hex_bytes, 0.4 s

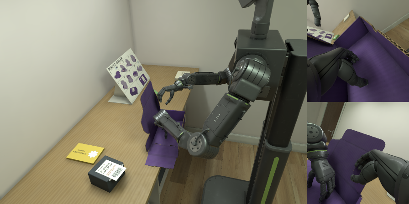R 15 667 1075, -43 79 -44, -84 -53 -11, 25, tips 12 20 104, 18 59 105, 3 57 105, -10 59 102, -23 61 92. L 18 815 976, -1 100 1, -9 1 -100, 60, tips 12 -3 104, 18 -76 105, 3 -77 105, -10 -76 102, -23 -77 91. Base. Camera 1629, -4 53 85, 100 7 0

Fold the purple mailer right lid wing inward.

7FF8DB8A27DE7B684CAA98008008008008008007FD80F80D8008008008008008007FF805800800800800441800800800800800800800800800800800800800800800800800800
